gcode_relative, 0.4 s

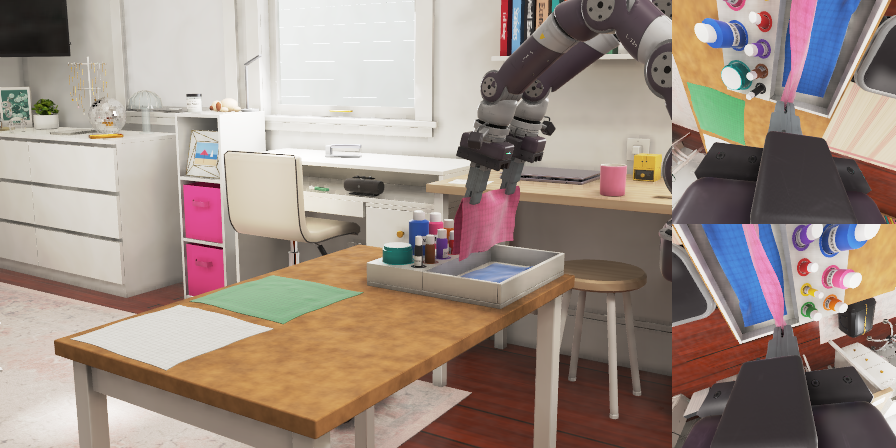R 523 -72 196, 25 -1 -97, 97 -1 25, 2. L 519 93 198, 26 -1 -96, -96 1 -26, 2. Base. Camera -261 1554 465, 60 -78 -19, -79 -61 -2

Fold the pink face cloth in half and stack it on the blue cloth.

T1 G91 G1 X17.4 Y-1.4 Z-11.6 A0.3 B-0.4 C0.5 S0.0
T2 G91 G1 X18.3 Y-2.0 Z-11.8 A-0.1 B-0.2 C0.5 S0.0
